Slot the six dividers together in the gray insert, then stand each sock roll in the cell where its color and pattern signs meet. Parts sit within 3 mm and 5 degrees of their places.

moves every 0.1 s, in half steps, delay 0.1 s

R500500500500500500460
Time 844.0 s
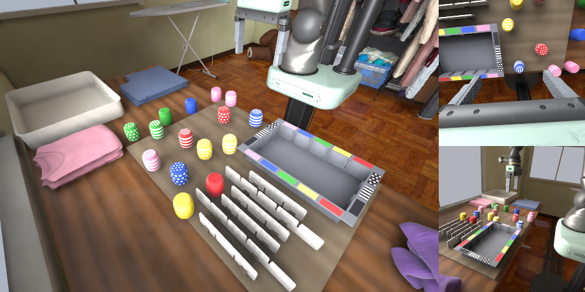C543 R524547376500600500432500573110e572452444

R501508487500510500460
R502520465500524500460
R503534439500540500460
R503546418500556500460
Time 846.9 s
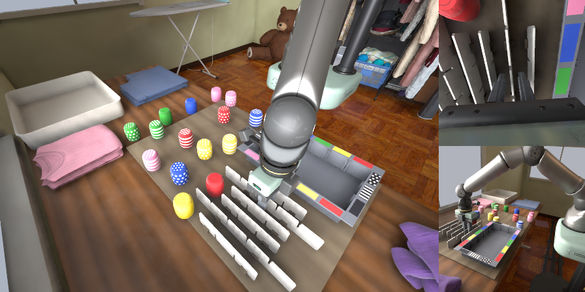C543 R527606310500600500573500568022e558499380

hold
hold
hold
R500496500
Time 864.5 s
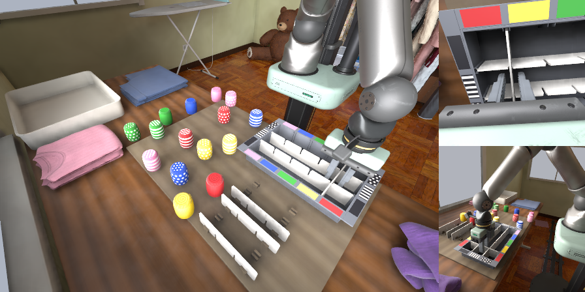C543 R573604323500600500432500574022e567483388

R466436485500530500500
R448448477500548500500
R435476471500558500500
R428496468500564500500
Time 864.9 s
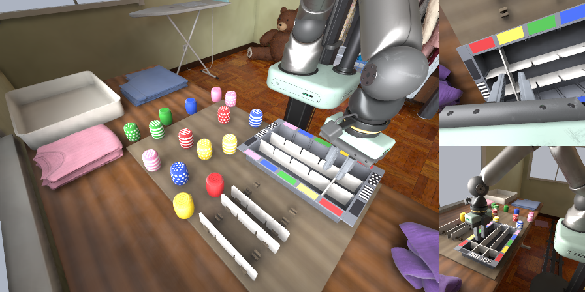C543 R564592320500600500454500589022e567479393

R423502467500568500500
R426500468500568500500
R426502468500568500500
R426502468500566500500
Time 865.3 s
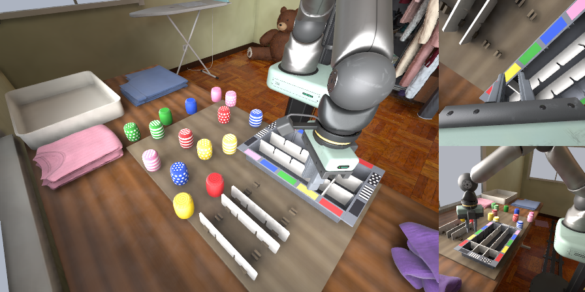C543 R545592311500600500512500599022e563487387

R426500468500566500500
R426502468498566501500
R428504468499566503500e474548476
R441512473501554502500e474548478
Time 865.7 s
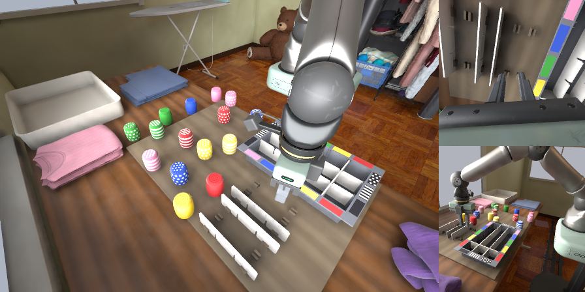C543 R531592305500600500554500584022e560494382

R459522481500536500500e485540482
R479518489498520501500
R490508497498508501500
R498502501500502500500
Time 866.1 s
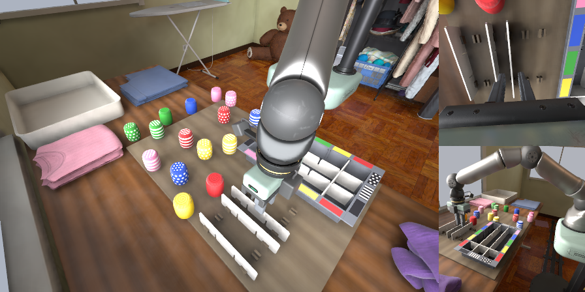C543 R523596302500600500573500568022e556502378

hold
hold
R496512506
R490524512
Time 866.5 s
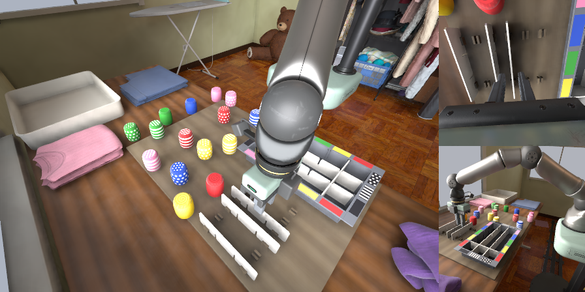C543 R523596302500600500574500568022e556503378

R489534511
R493534505
R499534503
R501528502
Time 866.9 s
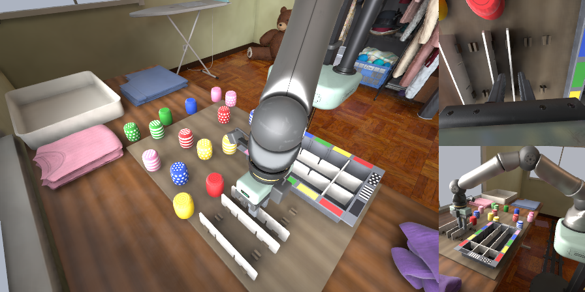C543 R521604304500600500574500568022e555505377

R500516500
R500504500500500500478
hold
hold
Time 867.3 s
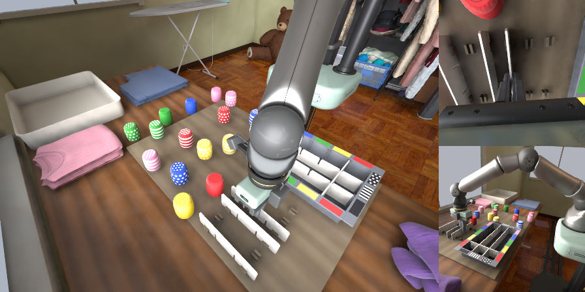C543 R521606304500600500574500568002e554506377

hold
R500496500
R500476500
R502450499
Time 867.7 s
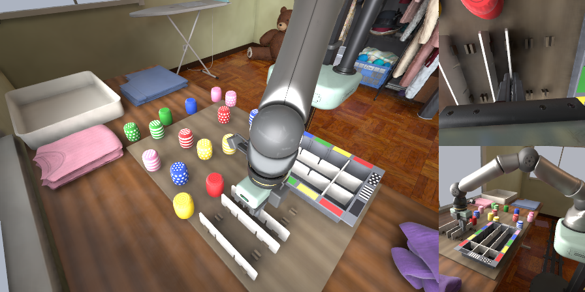C543 R521604304500600500574500568002e555505378

R503420501500496500500
R509406507500490500500
R530428523500468500500
R552464536500446500500
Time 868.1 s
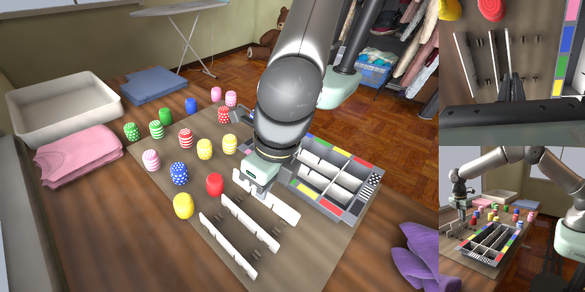C543 R524587306500600500565500576002e557494383

R561488541500438500500
R561496543502436499500
R561500543502434499500
R559500542500436500500
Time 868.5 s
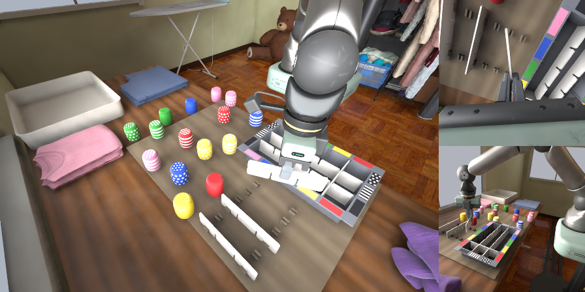C543 R536585314500600500527500596002e561485389

R559500544500436500500
R561500543502436499500
R561500543502436499500
R561500543500436500500
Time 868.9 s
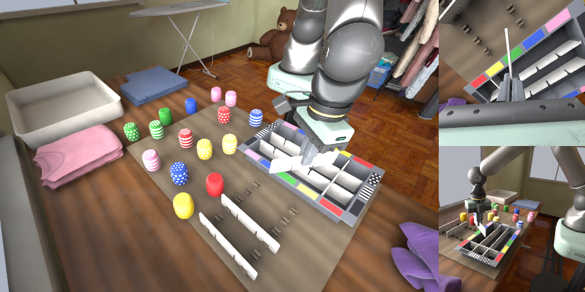C543 R550586324500600500477500597002e563476397

R558508540500438500500
R552516536502444499500e498488516
R537528524502462499500
R518532514500480500500
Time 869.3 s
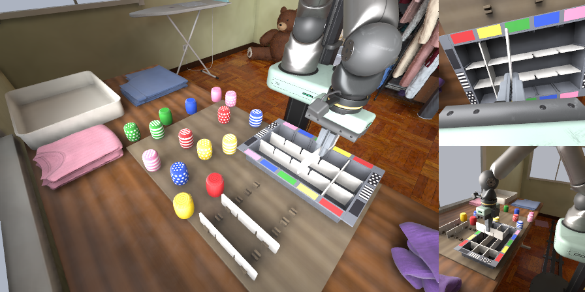C543 R562588332500600500437500578002e565472402

R508522505499490498500
hold
hold
hold
